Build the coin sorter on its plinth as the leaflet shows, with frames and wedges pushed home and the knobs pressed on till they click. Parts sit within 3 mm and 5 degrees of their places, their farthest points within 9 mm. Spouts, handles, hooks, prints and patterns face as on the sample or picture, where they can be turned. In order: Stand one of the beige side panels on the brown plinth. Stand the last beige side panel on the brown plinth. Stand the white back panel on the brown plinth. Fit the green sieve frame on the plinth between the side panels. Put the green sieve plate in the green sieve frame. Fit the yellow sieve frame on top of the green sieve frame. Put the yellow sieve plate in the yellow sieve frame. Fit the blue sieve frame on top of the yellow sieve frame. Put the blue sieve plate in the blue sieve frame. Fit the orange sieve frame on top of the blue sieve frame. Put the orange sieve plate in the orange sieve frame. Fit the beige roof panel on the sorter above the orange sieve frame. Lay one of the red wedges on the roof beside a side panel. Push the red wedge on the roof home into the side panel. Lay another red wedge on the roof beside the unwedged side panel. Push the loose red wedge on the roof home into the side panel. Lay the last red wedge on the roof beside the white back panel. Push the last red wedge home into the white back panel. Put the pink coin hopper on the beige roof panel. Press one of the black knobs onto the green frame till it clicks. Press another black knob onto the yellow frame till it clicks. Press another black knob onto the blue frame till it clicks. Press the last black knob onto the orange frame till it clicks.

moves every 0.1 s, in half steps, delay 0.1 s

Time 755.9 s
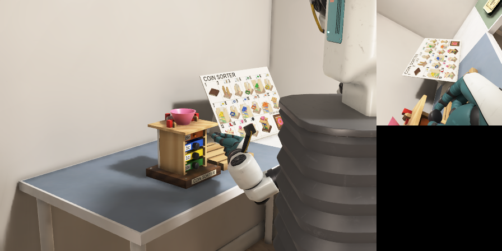C514 R521590583433486573572511569007t515532625i515564625m507544567r490541559l479540554e603565527

R465500500498490474500
R461504509497492480500
R461506518497496488500
R466506521499498494500
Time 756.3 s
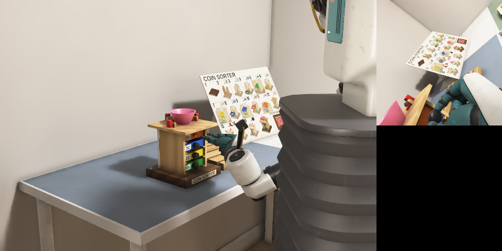C514 R515591583427498568568501573007t515532625i515564625m507544567r490541559l479540554e602565528

R480504513
R493500504
hold
hold
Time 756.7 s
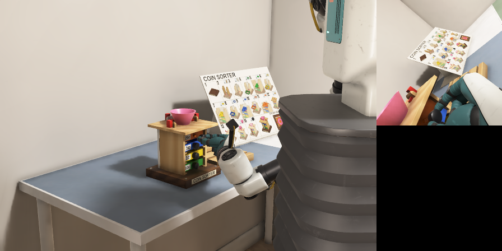C514 R510592586427500568568500573007t515532625i515564625m507544567r490541559l479540554e599565530

hold
R491498506
R482498512
R479496515
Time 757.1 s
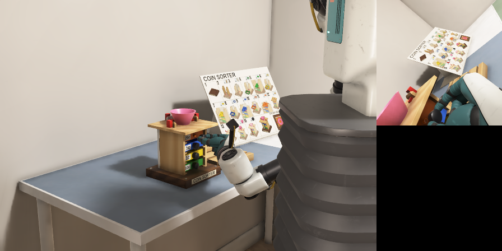C514 R510592586427501568568500573007t515532625i515564625m507544567r490541559l479540554e598565531

R480496513
R484496510t502507498
R489498507
hold
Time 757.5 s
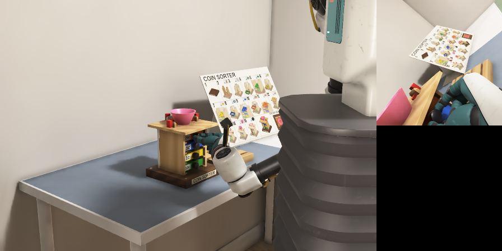C514 R507592589426500568568500574007t515532625i515564625m507544567r490541559l479540554e595566532

hold
hold
R496498499502500501500t500513496i502487496
R492498502t501521493i503479493
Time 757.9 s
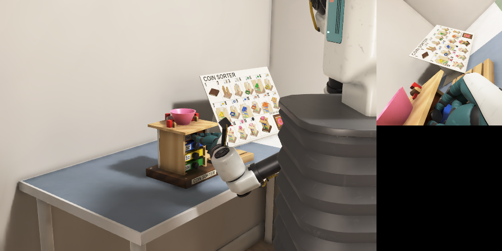C514 R506592590427500568568500573007t516532625i515564625m507544567r490541559l479540554e594566533

R491498504t502526490i505474490m500501498r500501498l500501498
R491496504
R491496504m500500497r500501498
R491496504500500502500m500500498r499501498l500501499
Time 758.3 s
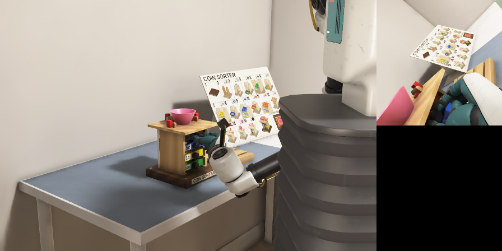C514 R505592591427499568568500573005t516533624i515563625m507545565r490542558l478541552e593566533

R494498499
R499498496
R504498493
R506496492
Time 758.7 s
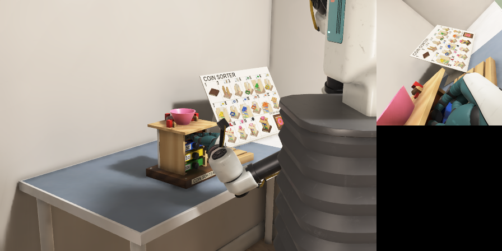C514 R505592591427498568568500573005t516533624i515563625m507545563r489543556l478542551e592566533

R504496493
hold
R501498496
hold
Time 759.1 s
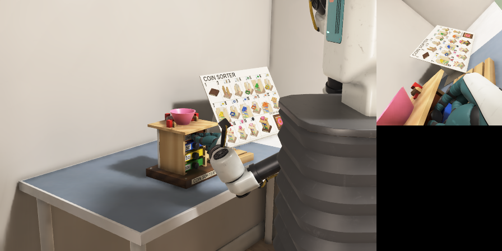C514 R506592590427499568568500573005t516533624i515562625m507545563r489543556l478542551e593566533

hold
hold
R494496501t503532485i506468485
R491496504t503534484i507467484
R489496507
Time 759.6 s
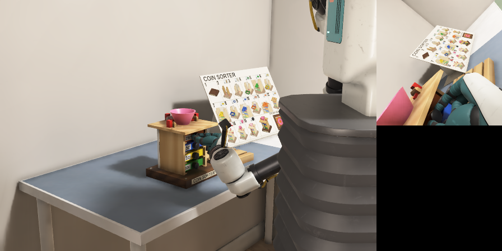C514 R506592590427499568568500573005t516533624i515562625m507545563r489543556l478542551e593566533

R489498507i507466483
R489498507
R487496507
R492496502
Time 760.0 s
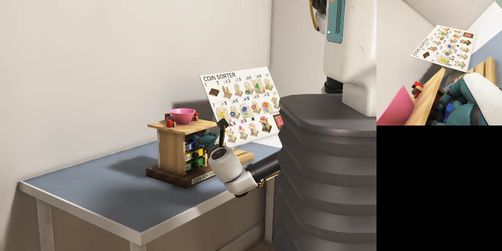C514 R504592591427498568568500573005t516534624i515562625m507545563r489543556l478542551e592566533

R498498499
R504498493
R508498490
R506498490
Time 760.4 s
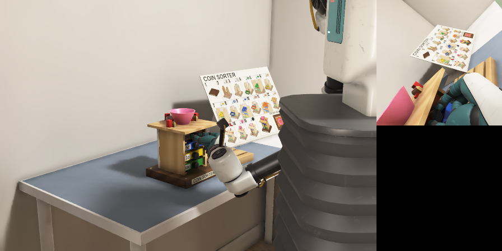C514 R505592591427499568568500573005t516534624i515562625m507545563r489543556l478542551e592566533

hold
hold
hold
hold
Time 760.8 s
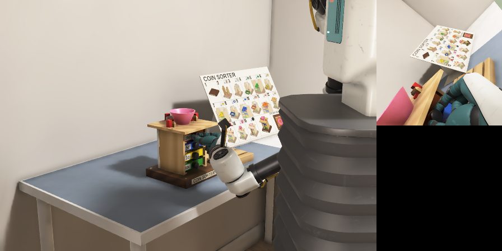C514 R505592590427498568568500573005t516534624i515562625m507545563r489543556l478542551e593566533

R496498501
R493498504t501526489i505474489
Rt500509497i501491497
R496498501t500499500i500501500
Rt500497500i500503500
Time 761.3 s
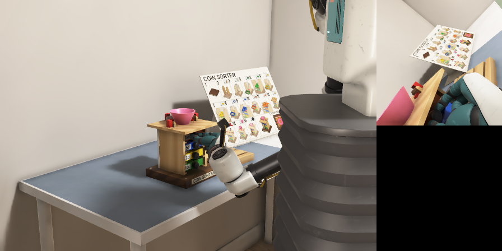C514 R505592591427498568568500573006t516533624i515563625m507545563r489543556l478542551e593566533

Rt500495500i500505500
Rt499493500i500505500m500500502r500498503l501498503
Rt499495500i500503500m499498507r501497504l500499503
Rt500498500i500499500m499498508r500498506l501498505
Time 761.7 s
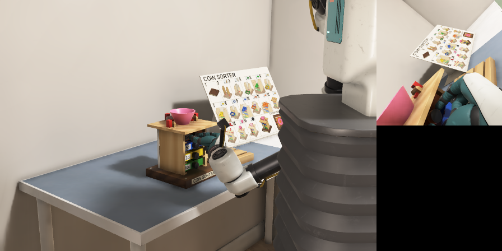C514 R505592591427499568568500573015t515527624i515569625m507544564r490542558l478541553e592566533

R501496498i500498500m499499507l500500503
R508496492t500501500m500501504r500500503l500500503
R517496484m500500502r500500502l500500502
R526494473m500501502r500500502
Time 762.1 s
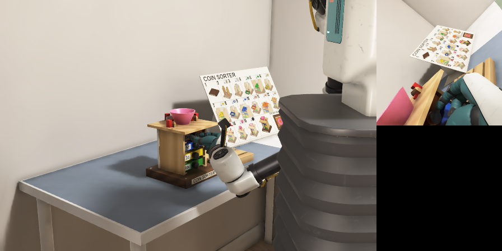C514 R506592590427499568568500573014t515526624i515568626m506543572r490540563l478540557e593566533

R532494470r500500502
R528492473r500500502l501500501
R520494479
R511496487l501499501
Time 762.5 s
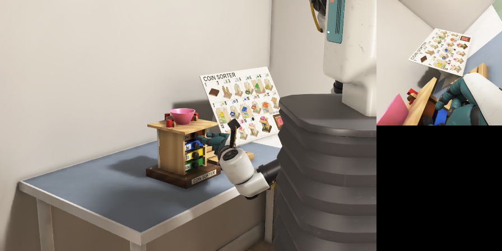C514 R512591585427499568568500573014t515526624i515567626m506543574r490540565l478540558e599565530

hold
hold
hold
R497502495500506500500t500490500i500509500
R497508488500512500500
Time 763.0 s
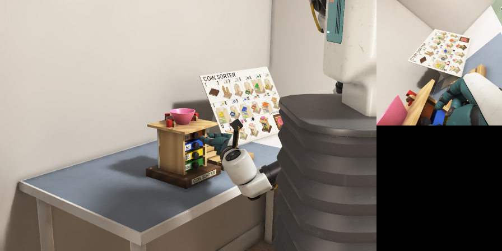C514 R513591584427499568568500573014t515526624i515567626m506544574r490540566l479539559e600565529

R497514480500518500500i500508500
R495520472502524500500
R494524468500532500500
R494528465500534500500
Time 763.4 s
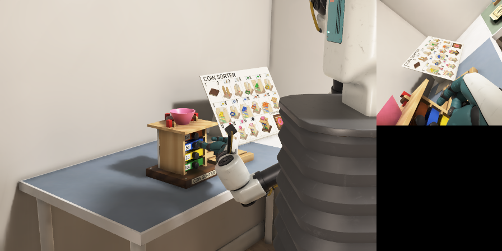C514 R513594581435498576576500565028t515517624i515576626m506544574r490540566l479539559e594568524

R494526466500532500500
R495524470500530500500
R497516478500524500500
R499510486500516500500
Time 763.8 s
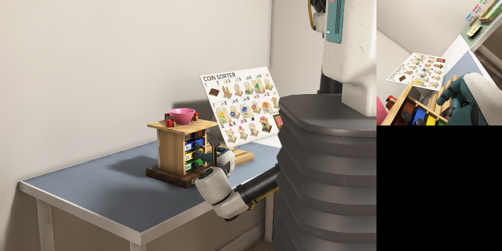C514 R513600575456498590590500544029t515517624i515577626m506544574r490540566l479539559e578570515

R498504492
hold
hold
hold
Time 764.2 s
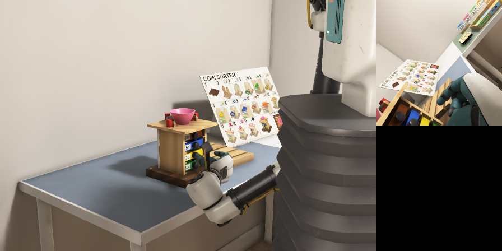C514 R513601573461498592592500539029t515517624i515577626m506544574r490540566l479539559e575570514

hold
hold
hold
hold
